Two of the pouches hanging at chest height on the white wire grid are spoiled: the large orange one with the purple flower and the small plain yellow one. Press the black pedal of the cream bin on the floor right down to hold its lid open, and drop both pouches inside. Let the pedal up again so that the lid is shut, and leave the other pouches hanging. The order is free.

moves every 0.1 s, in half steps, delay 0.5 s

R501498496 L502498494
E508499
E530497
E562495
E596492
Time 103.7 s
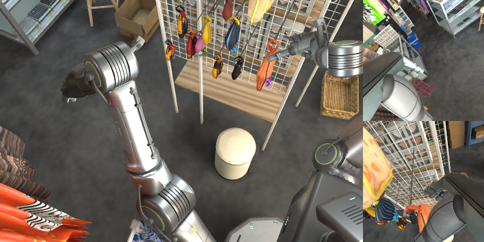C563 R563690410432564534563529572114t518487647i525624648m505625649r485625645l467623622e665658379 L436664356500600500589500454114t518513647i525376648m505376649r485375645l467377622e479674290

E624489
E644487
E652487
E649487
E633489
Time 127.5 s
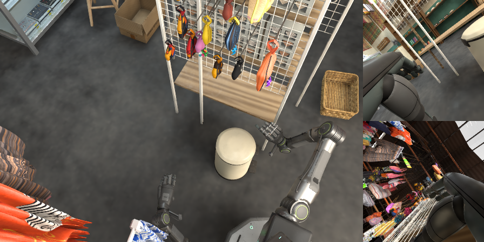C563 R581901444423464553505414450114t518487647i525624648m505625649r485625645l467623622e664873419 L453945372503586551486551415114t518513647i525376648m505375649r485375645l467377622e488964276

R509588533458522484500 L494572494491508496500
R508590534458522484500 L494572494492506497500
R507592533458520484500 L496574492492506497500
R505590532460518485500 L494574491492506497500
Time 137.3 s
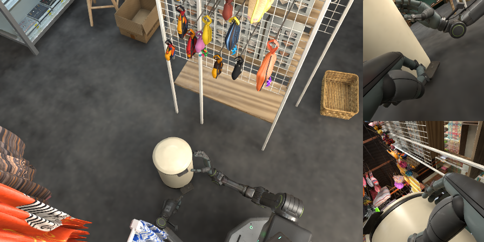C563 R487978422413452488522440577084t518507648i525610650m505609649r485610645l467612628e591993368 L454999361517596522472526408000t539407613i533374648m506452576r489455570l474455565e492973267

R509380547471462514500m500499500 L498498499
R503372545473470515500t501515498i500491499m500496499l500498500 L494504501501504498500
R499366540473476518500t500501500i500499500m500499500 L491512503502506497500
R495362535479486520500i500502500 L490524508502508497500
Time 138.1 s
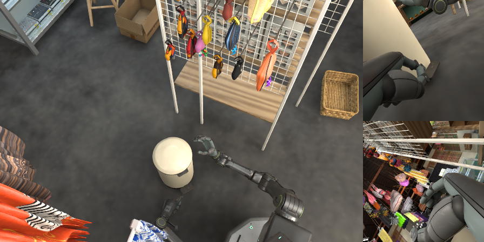C563 R495941439433435466490462592048t519525647i525589649m505592649r485593645l467596630e601984390 L454999361518596522471527408000t539407613i533374648m506452576r489455570l474455565e490972268

R477356516490528525500 L523530530505504503500
R472358517486530524500 L526522537
R466360518483528525500 L524516540504498505500
R463360519478522529500 L523510542503496507500
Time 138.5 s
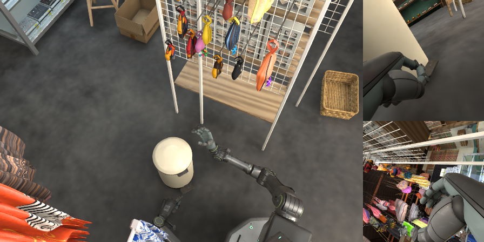C563 R494919444442424470491470595056t518519648i525593649m505593649r485593645l467596630e596979396 L453999363520595522467528410000t539407613i533374648m506452576r489455570l474455565e485966271

R461364519478512533500 L521506541504494508500
R462372518479502539500 L518504534504494508500
R464382514481492543500 L513500528
R470394509484486545500 L509500518502496504500
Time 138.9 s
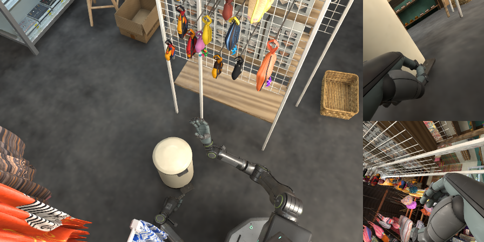C563 R491896448449416482509475596056t518519648i525593649m505593649r485593645l467596630e582974400 L456999368520595524465530411000t539407613i533374648m506452576r489455570l474455565e485962276

R474404507487482544500
R478412504490478544500
R480416501493476543500
R482418498497476544500 L501496498
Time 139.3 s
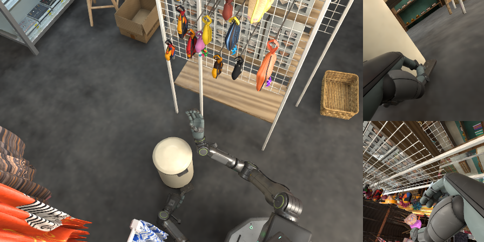C563 R486877451462408494517486598056t518519648i525593649m505593649r485593645l467596630e568967402 L459999374516595526466530411000t539407613i533374648m506452576r489455570l474455565e487961279

R483420496499476545500
R482420495500476543500
R482420495500476543500
R483416493499478545500
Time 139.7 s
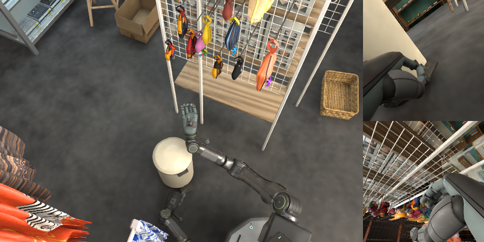C563 R483861453486401498511497599056t518519648i525593649m505593649r485593645l467596630e550957402 L460999377514595527467530410000t539407613i533374648m506452576r489455570l474455565e488961280

R481412492496478545500
R481404489494480544500
R479398488491482545500
R480390487487484544500
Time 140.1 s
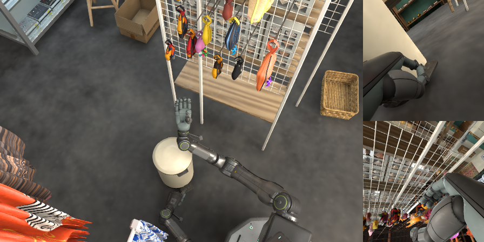C563 R481848453514401499496499600056t518519648i525593649m505593649r485593645l467596630e535942401 L460999377514595527467530410000t539407613i533374648m506452576r489455570l474455565e488961280

R480382484484484545500
R483378479478484543500
R485374476475484541500
R491374474473480540500
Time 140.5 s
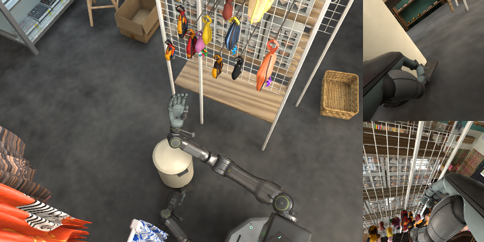C563 R479834453537407504485498599056t518519648i525593649m505593649r485593645l467596630e522926399 L460999377514595527467530410000t539407613i533374648m506452576r489455570l474455565e488961280

R493374474474478538500
R499378473475474537500
R503382473478472536500
R508386474481468535500
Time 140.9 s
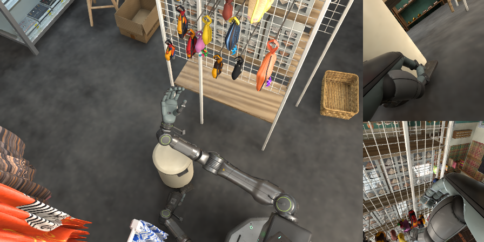C563 R477817451558420515477502597056t518519648i525593649m505593649r485593645l467596630e511901393 L460999377514595527467530410000t539407613i533374648m506452576r489455570l474455565e488961280

R510386475485466536500
R514388476488464535500
R517386475489464534500
R523380472490462532500
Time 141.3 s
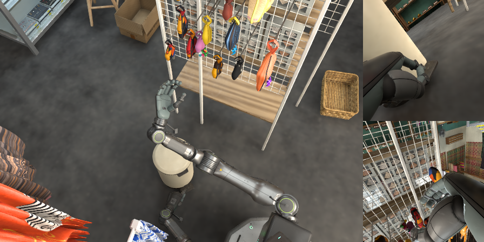C563 R476801449569435530467508594056t518519648i525593649m505593649r485593645l467596630e506882387 L460999377514595527467530410000t539407613i533374648m506452576r489455570l474455565e488961280

R527374470493460529500
R536366469494458523500
R541362467497458515500
R550360469500460507500
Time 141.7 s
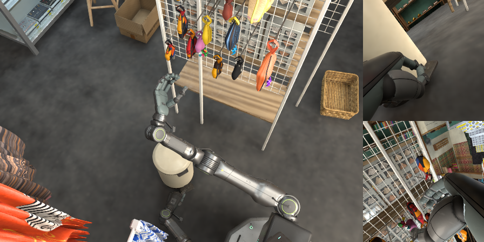C563 R477782446574455550447507585056t518519648i525593649m505593649r485593645l467596630e507857379 L460999377514595527467530410000t539407613i533374648m506452576r489455570l474455565e488961280

R554362469504462501500
R558370471509464497500
R557382473512464496500
R547402476512468496500
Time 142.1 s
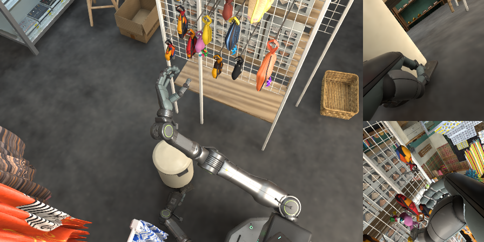C563 R481764442567468567430501571056t518519648i525593649m505593649r485593645l467596630e512840375 L460999377514595527467530410000t539407613i533374648m506452576r489455570l474455565e488961280

R538422480511474498500
R524448485508482498500
hold
hold
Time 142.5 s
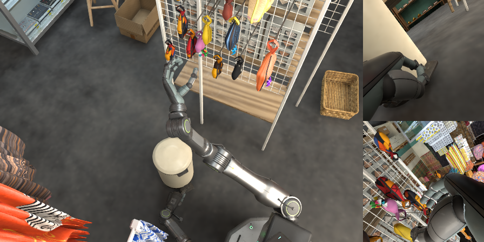C563 R489742438553468579417499555056t518519648i525593649m505593649r485593645l467596630e519829375 L460999377514595527467530410000t539407613i533374648m506452576r489455570l474455565e488961280

hold
hold
hold
hold
